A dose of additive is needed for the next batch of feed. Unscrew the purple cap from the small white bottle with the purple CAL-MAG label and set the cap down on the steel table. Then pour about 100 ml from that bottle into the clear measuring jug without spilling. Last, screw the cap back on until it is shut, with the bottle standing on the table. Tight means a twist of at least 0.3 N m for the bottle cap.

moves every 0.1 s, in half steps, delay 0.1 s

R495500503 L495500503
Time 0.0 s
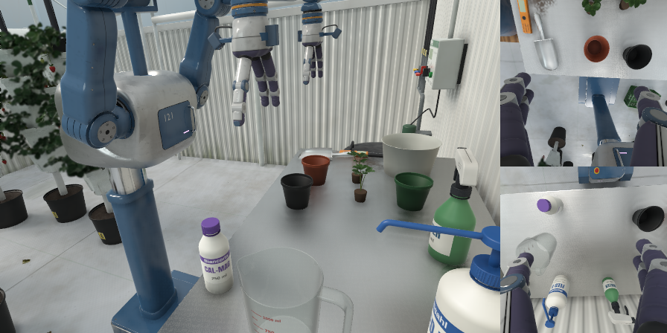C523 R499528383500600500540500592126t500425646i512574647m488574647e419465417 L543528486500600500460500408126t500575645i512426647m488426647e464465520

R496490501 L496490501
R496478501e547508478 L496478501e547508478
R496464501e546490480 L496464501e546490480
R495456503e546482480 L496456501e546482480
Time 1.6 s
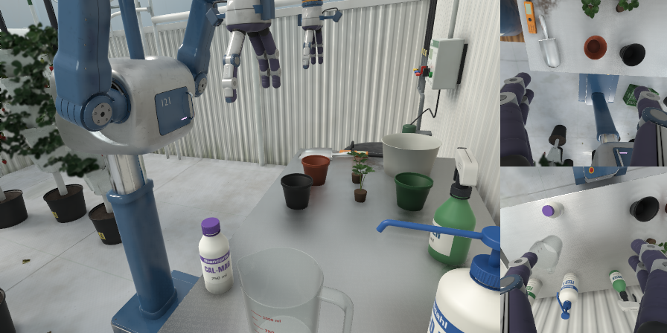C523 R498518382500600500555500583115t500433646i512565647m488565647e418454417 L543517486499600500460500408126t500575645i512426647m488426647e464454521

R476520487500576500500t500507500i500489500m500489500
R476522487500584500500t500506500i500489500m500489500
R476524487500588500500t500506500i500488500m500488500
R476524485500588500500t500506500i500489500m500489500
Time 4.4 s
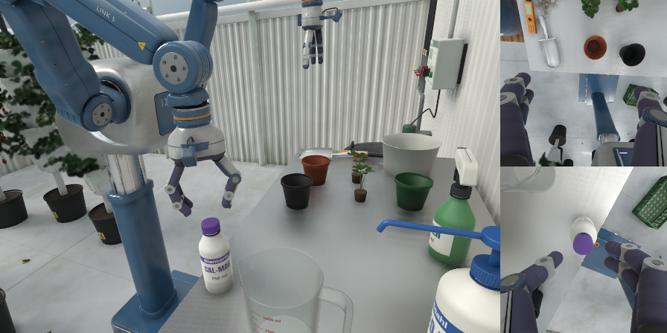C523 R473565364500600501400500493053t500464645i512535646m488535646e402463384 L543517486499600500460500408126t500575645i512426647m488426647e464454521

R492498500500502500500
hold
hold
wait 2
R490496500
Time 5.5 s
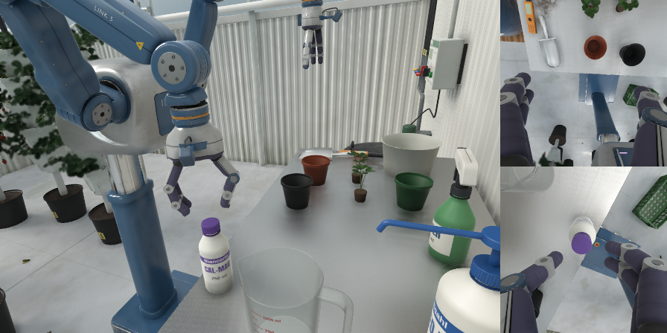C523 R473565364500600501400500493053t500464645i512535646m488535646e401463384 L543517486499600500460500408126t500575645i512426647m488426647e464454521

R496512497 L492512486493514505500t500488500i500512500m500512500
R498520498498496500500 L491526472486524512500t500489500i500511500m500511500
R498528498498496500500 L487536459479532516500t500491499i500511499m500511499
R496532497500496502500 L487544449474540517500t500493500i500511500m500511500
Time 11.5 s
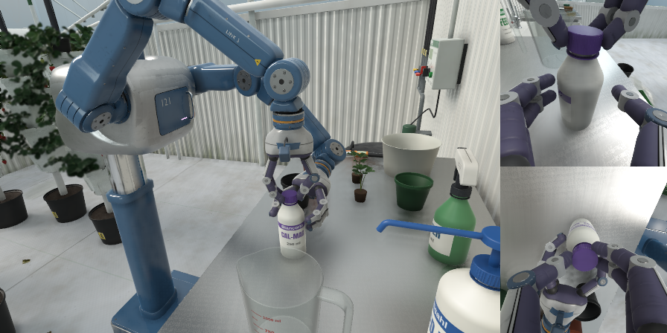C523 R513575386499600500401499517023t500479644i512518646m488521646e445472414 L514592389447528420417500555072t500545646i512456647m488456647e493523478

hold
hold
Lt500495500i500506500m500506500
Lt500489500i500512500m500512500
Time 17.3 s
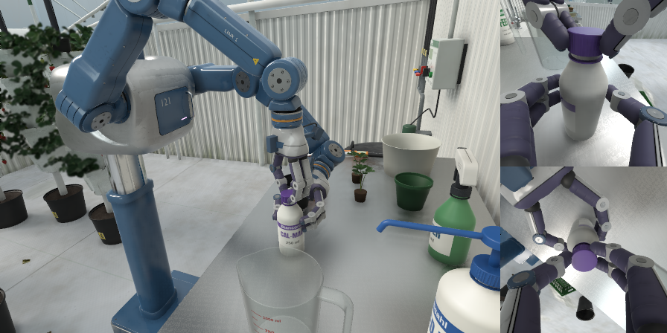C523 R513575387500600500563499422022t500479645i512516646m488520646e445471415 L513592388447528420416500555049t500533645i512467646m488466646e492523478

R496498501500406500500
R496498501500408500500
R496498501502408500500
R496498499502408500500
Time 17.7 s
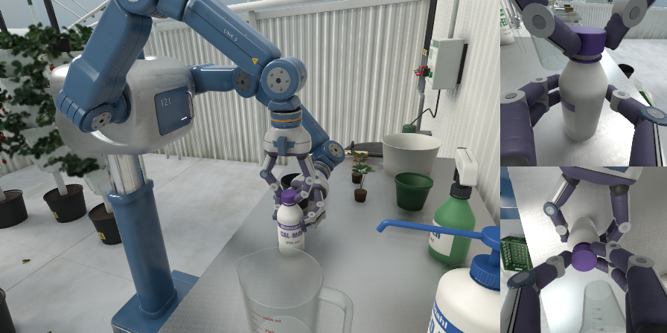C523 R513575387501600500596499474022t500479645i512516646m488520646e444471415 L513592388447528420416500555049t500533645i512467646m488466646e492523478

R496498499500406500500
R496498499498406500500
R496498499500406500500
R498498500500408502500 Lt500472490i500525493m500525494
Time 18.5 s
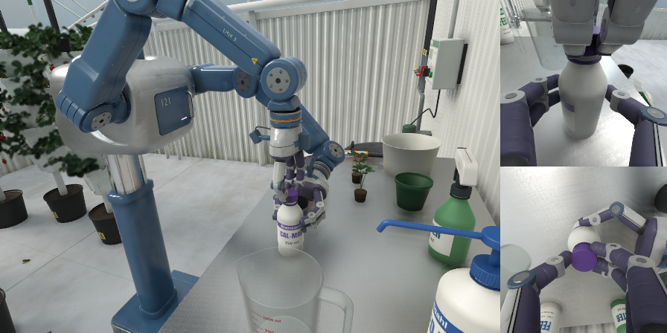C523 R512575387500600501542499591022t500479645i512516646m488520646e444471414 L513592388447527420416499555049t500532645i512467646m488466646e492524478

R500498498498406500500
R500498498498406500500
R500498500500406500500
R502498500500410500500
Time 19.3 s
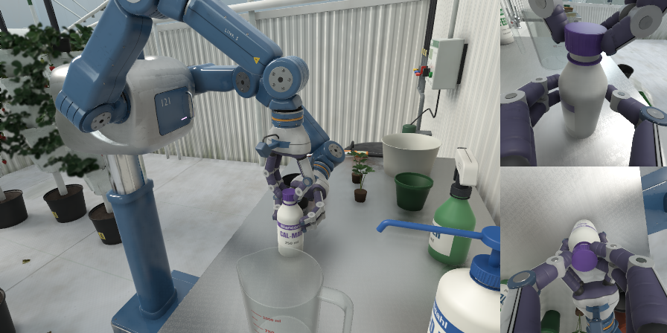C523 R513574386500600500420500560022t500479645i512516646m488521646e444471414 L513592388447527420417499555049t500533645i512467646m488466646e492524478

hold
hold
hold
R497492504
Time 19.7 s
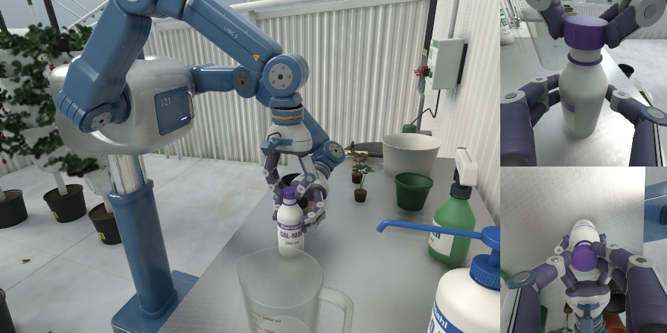C523 R513573386499600500417500556022t500479645i512516646m488520646e444471415 L513592388447527420417500555049t500533645i512467646m488466646e492524478

R496484501
R489478496
R478474490
R460478476500502500500
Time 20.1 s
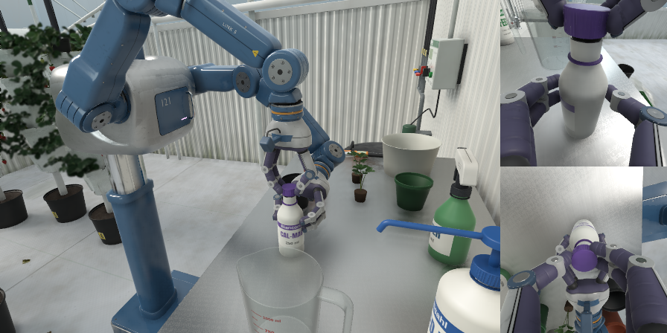C523 R512570385499600500417499556022t500479645i512516646m488520646e442468414 L514592388447527420417500555049t500533645i512467646m488466646e492524478

R442488462500504500500 Lt500478493i500519495m500519496
R428504452t500526488i500484493m500476490 Lt500492498i500507499m500507499
R424518449500502500500t500521491i500488495m500480492 Lt500501500i500499500m500499500
R439538458500504500500t500524489i500485494m500477491 Lt500503500i500497500m500497500
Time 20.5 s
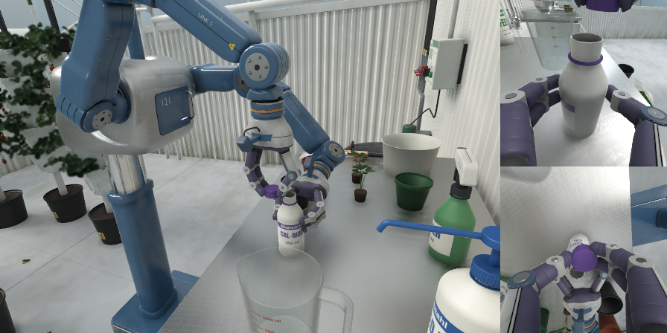C523 R501569378500600500418500557022t500479645i512516646m488521646e434465407 L514592388447527420417500555050t500534645i512467646m488466646e492524478

R455558469t500527488i500483493m500475490 Lt500504500i500495500m500495500
R475580483t500528486i500482492m500474489 Lt500511500i500490500m500490500
R487596493 Li500490500
R494598499498500502500 Lt500507500i500494500m500495500
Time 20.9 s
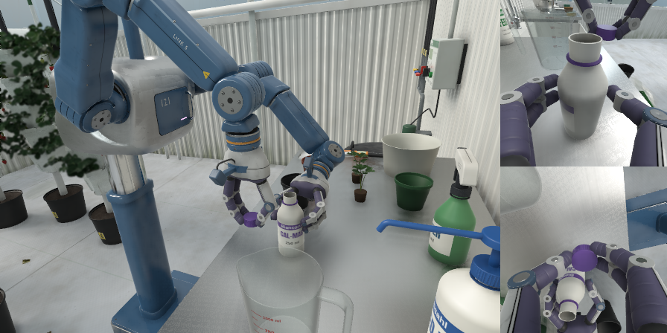C523 R492584371500600501419499558022t500479645i512516646m488521646e433471394 L513592388447528420417500555065t500541645i512459647m488458646e492524478

R496594501t500528487 Lt500502500m500499500
R494582501 L486498510m500501500
R494564501 L489498514
R494542501 L496494524
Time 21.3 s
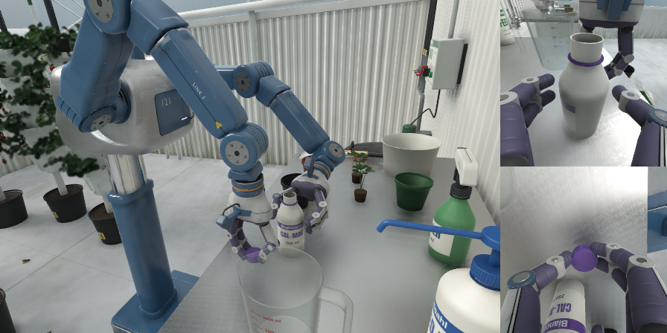C523 R492602371499600501419499558022t500479644i512516646m488521646e441479391 L514592388447528420417500555073t500546645i512456646m488455646e492523478

R496522501t500523490i500486494m500478491 L503490535
R496510499t500519493i500488496m500480493 L513484549
L521480559
L525476562
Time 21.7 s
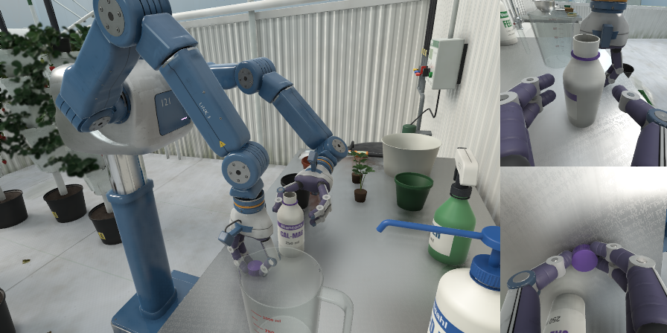C523 R492609371499600501419499558023t500479645i512516646m488521646e444483390 L519589395447527420416501555073t500546645i512456646m488456646e496519482

L523474559
L519478552
L511482541500500502500
L499490524
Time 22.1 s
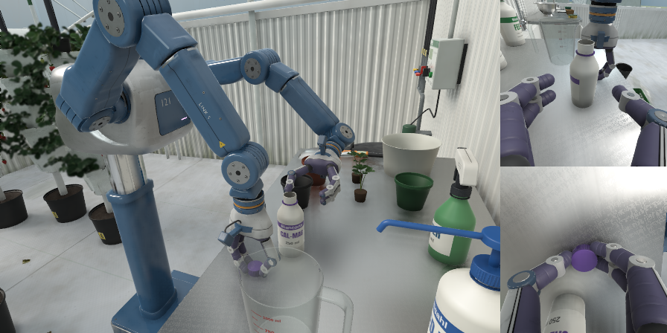C523 R492609371499600501419499558023t500479645i512516646m488521646e444483390 L526584406447527420416500555073t500546645i512456646m488456646e500514488

Rt500516494i500491497m500485495 L494494511
Rt500505498i500497499m500495498
Rt500499500i500501500m500501500
Rt500497500i500503500m500503500
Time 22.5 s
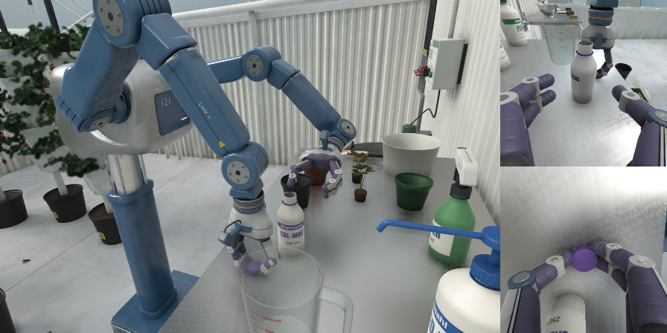C523 R492609371499600501419499558024t500478645i512517646m488522646e444483390 L527583408447527420416500555073t500546645i512456646m488456646e500514489

Rt500495500i500505500m500505500
Rt500487500i500517500m500512500 L491498504
Rt500490500i500515500m500510500
Rt500494500i500511500m500507500
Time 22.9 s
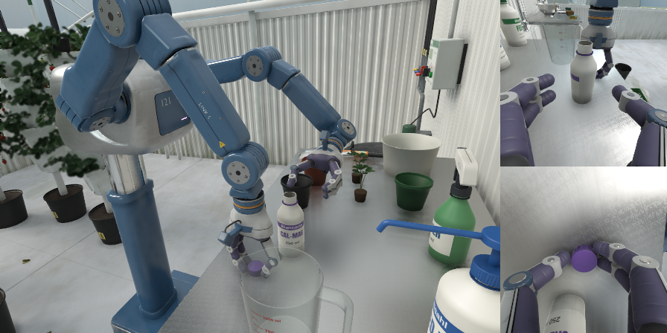C523 R492609371499600500419499558041t500469645i512526646m488529647e444483390 L527583408447527420416500555073t500546645i512456646m488456646e500514489

Ri500504500m500502500
hold
hold
R496492501
R496484501
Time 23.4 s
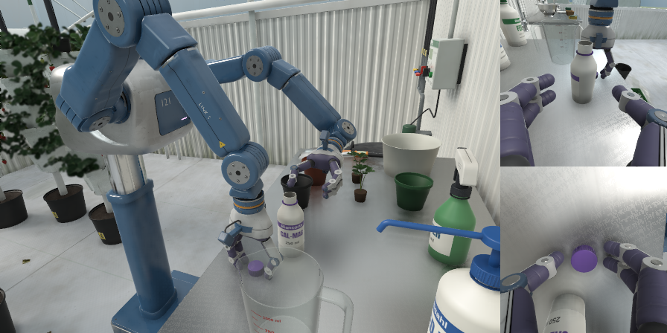C523 R492609371499600500419499558050t500466645i512533646m488533647e444483391 L527583408447527420416500555073t500546645i512456646m488456646e500514489

R494472499
R494460499500502500500t500494500i500506500m500506500
R494452501502508500500t500489500i500511500m500511500
R493452503506518499500 L489498504
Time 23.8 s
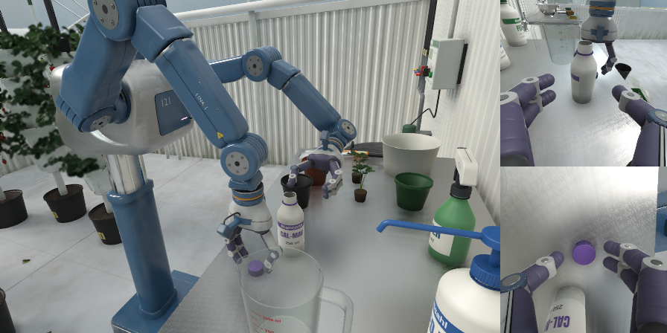C523 R492604371500600501419499559052t500465645i512534646m488534647e441480391 L527583408447527420416500555073t500546645i512456646m488456646e500514489

R495464505514534501500
R493476507520550500500
R493482507526558501500
R490484508530558502500
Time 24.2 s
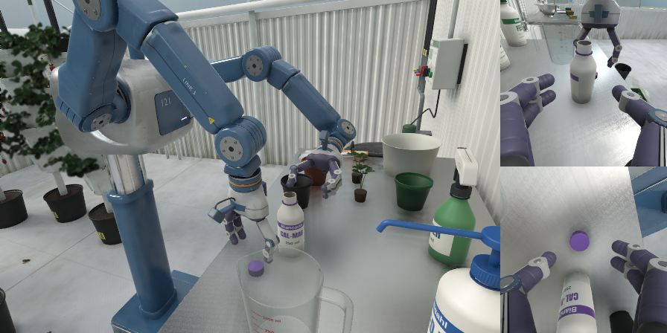C523 R491596373501599510435493576071t500455645i512543646m488544647e436476389 L527583408447527420416500555073t500546645i512456646m488456646e500514489

R490484508532556504500
R490482508534558504500
R488484508536556505500
R488484508537554507500
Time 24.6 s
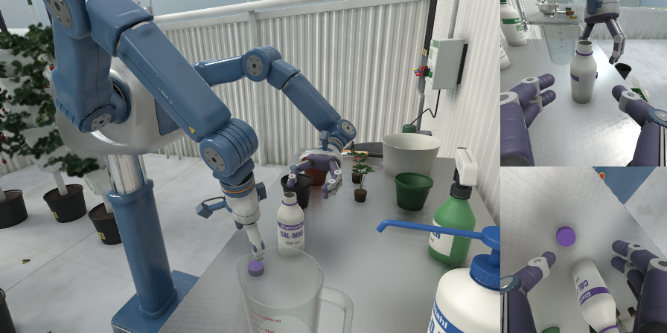C523 R491592375510593535479467592072t500455645i512544646m488544647e426479377 L527583408447527420416500555073t500546645i512456646m488456646e500514489

R489486506539552509500
R489486506543552510500
R489486506542550512500
R489486504542546514500
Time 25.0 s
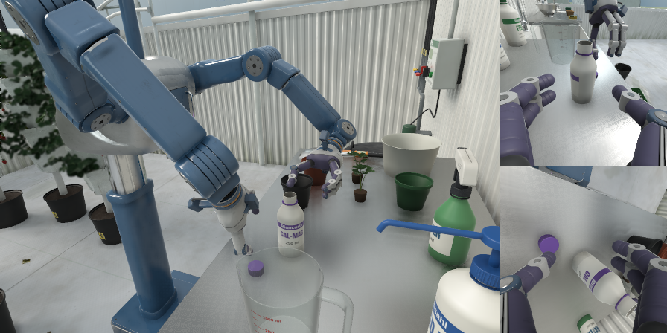C523 R490589378520582554513443581072t500455645i512544646m488544647e420483370 L527583408447527420416500555073t500546645i512456646m488456646e500514489

R489488504542544516500
R489488502544542516500
R489488502547542519500
R489488502549542522500
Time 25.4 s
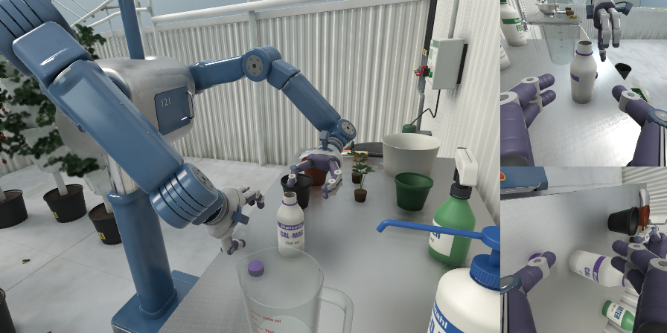C523 R490586379534562571547423544072t500455645i512544646m488544647e413492362 L527583408447527420416500555073t500546645i512456646m488456646e500514489

R490490500548540523500
R490490498550538524500
R493492497548534523500
R493494495548532523500
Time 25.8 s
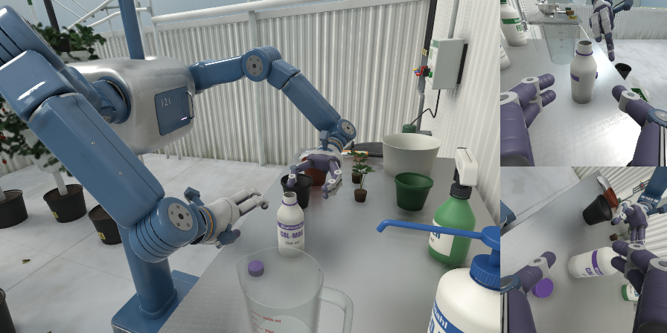C523 R490584379546543578565424503072t500455645i512544646m488544647e410497358 L527583408447527420416500555073t500546645i512456646m488456646e500514489

R495494493550530526500
R496494491552530528500
R496496487554528529500
R497498483554528527500
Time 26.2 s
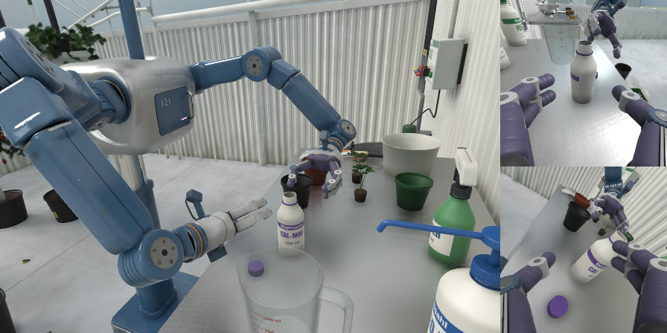C523 R491583378559520578574450456072t500455645i512544646m488544647e409505355 L527583408447527420416500555073t500546645i512456646m488456646e500514489

R500500480548524525500
R500502478546522523500
R503502476541520520500
R502504478532516516500
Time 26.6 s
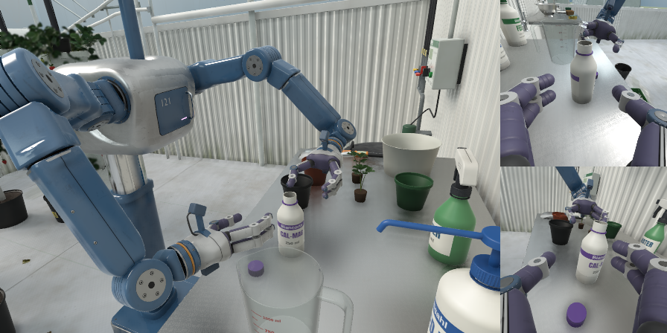C523 R492583373570504571571485431072t500455645i512544646m488544647e412511354 L527583408447527420416500555073t500546645i512456646m488456646e500514489

R499502484520510510500
R498500489509506506500
R497498495504504503500
hold
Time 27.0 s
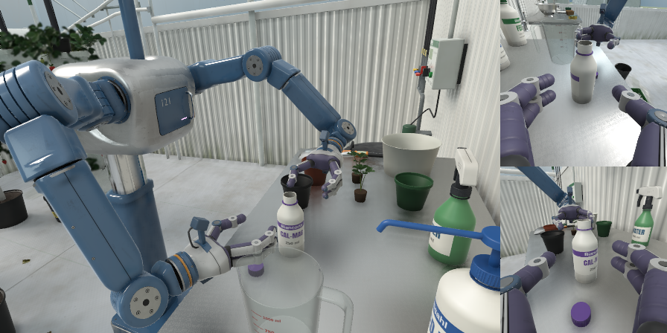C523 R494584370575500566566500425072t500455645i512544646m488544647e413513354 L527583408447527420416500555073t500546645i512456646m488456646e500514489

hold
R501502506
R509510516
R523520527
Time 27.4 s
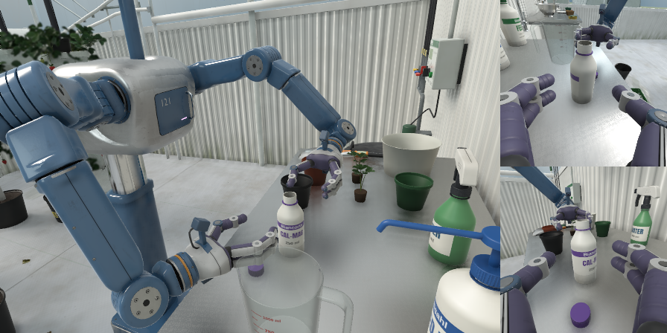C523 R494584370575499566566500425072t500455645i512544646m488544647e414513355 L527583408447527420416500555073t500546645i512456646m488456646e500514489

R534526535
R537524540
R534520535
R529514532
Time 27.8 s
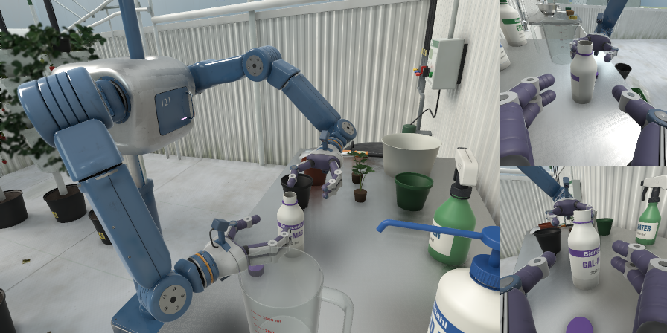C523 R502590377575499566566500425072t500455645i512544646m488544647e426516359 L527583408447527420416500555073t500546645i512456646m488456646e500514489

R525508527
R522504525
R521502520
R513500515
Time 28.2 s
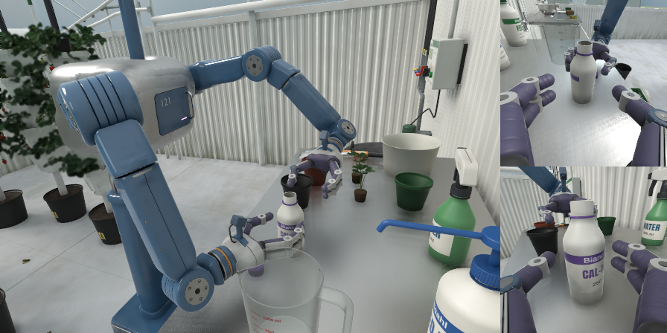C523 R509592383575499566566500425072t500455645i512544646m488544647e435517364 L527583408447527420416500555073t500546645i512456646m488456646e500514489

R504498509
hold
hold
Rt500506500i500494500m500494500
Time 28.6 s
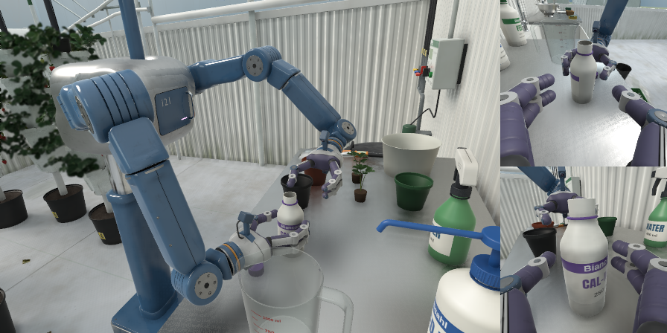C523 R511593386575499566566500425072t500455645i512544646m488544647e438517366 L527583408447527420416500555073t500546645i512456646m488456646e500514489

Rt500512500i500488500m500488500
Rt500512500i500488500m500488500
Rt500501500i500499500m500499500
Rt500506499i500495499m500495499
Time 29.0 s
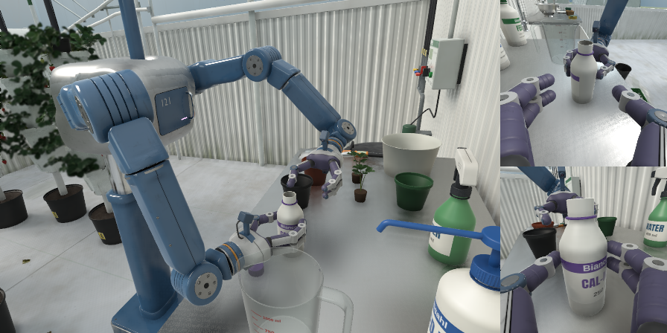C523 R511593386575499566566500425054t500464645i512535647m488535647e438517366 L527583408447527420416500555073t500546645i512456646m488456646e500514489

Rt500518495i500487497m500487497
Rt500530491i500477495m500477495
Rt500529490i500477494m500477494
Rt500531490i500474494m500474494
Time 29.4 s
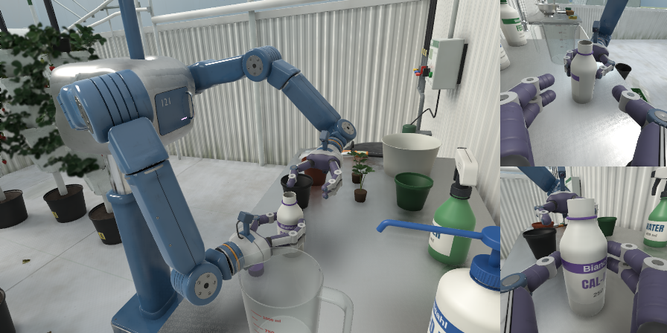C523 R511593386575499566566500425049t500467645i512534646m488534646e438517366 L527583408447527420416500555073t500546645i512456646m488456646e500514489

hold
hold
R494492499
R494484497
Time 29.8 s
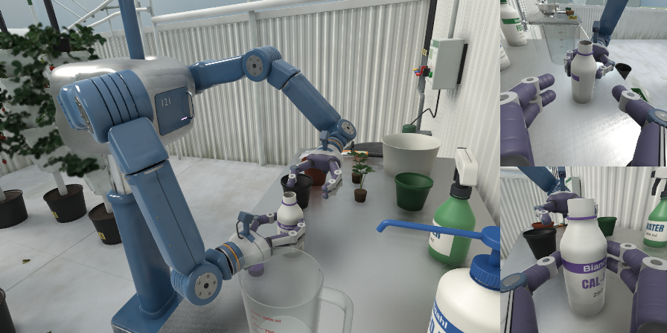C523 R511593386575499566566500425048t500468645i512533646m488533646e438517366 L527583408447527420416500555073t500546645i512456646m488456646e500514489

R490468490t500529491i500476494m500476494
R483452481
R473436468500498502500
R465426457501498504500t500528491i500477494m500477494
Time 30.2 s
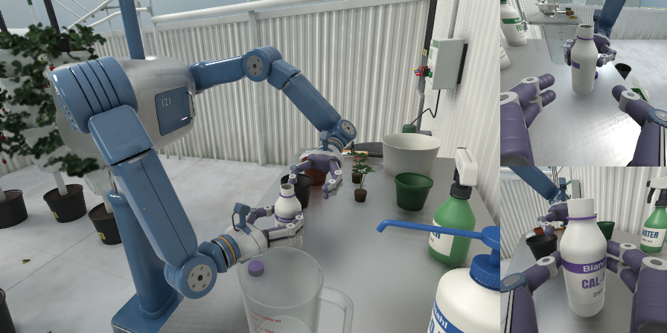C523 R510585383575500566566500425048t500467645i512533646m488533646e433512364 L527583408447527420416500555073t500546645i512456646m488456646e500514489

R459422447503500505500i500478494m500478494
R456426443505500507500t500527491
R452436440506500511500
R449446437508500514500
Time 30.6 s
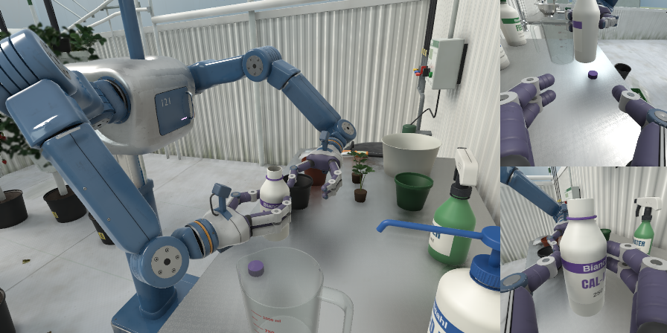C523 R501568370574502567567507426048t500467645i512533646m488533646e408503356 L527583408447527420416500555073t500546645i512456646m488456646e500514489

R447452435511500516500
R445456435513500519500
R443466434516500523500
R440476432519500528500
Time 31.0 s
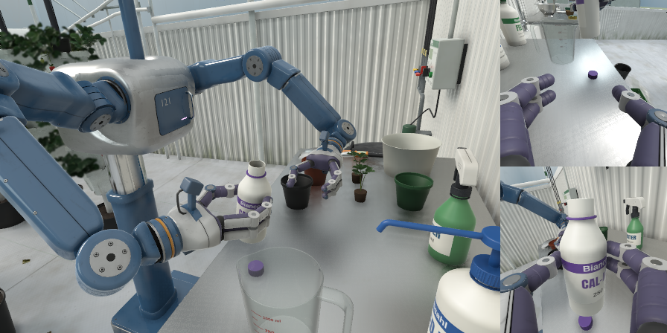C523 R491560355574506567565523427048t500467645i512533646m488533646e391505353 L527583408447527420416500555073t500546645i512456646m488456646e500514489

R441490434520502532500
R448502441520504534500
R462502456518506534500
R475500473516508534500
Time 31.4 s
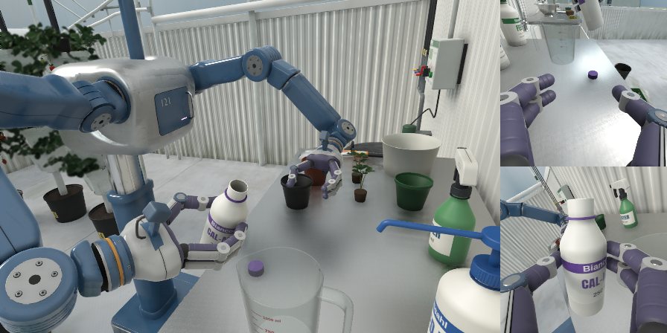C523 R482561342573513567556545430048t500467645i512533646m488533646e386508352 L527583408447527420416500555073t500546645i512456646m488456646e500514489

R487494485514510533500
R495488495512512533500
R498488498510514534500
R496490499507512536500
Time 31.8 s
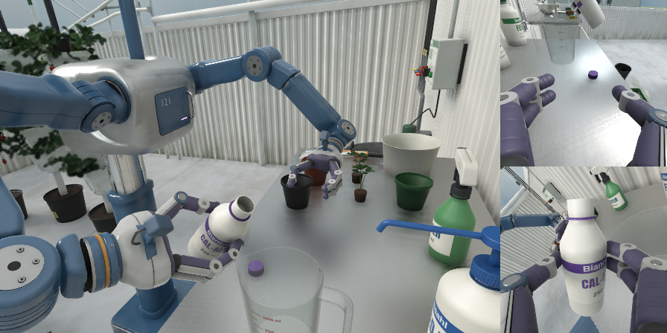C523 R483561339573524563537563432048t500467645i512533646m488533646e384507352 L527583408447527420416500555073t500546645i512456646m488456646e500514489

R494492501508512534500
R496494501506510532500
R494496501505508527500
R491496502504506519500
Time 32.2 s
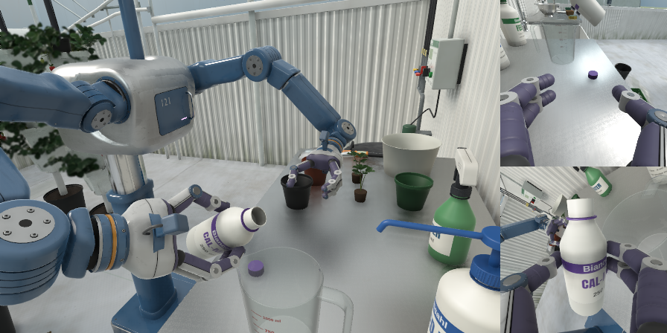C523 R485562337570539560516573434048t500467645i512533646m488533646e384504353 L527583408447527420416500555073t500546645i512456646m488456646e500514489

R489494502504504511500
R487494504501502506500
R485494503
hold
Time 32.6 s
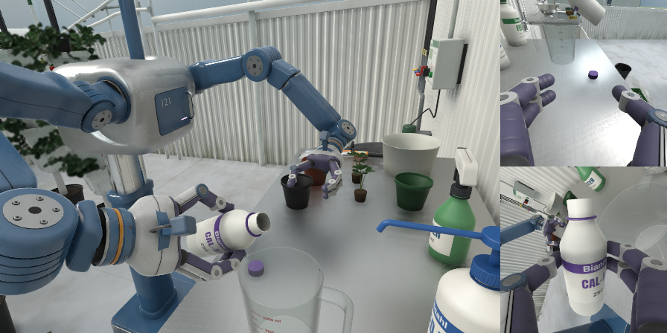C523 R485562337568543559509575434048t500467645i512533646m488533646e386502354 L527583408447527420416500555073t500546645i512456646m488456646e500514489

hold
hold
hold
hold
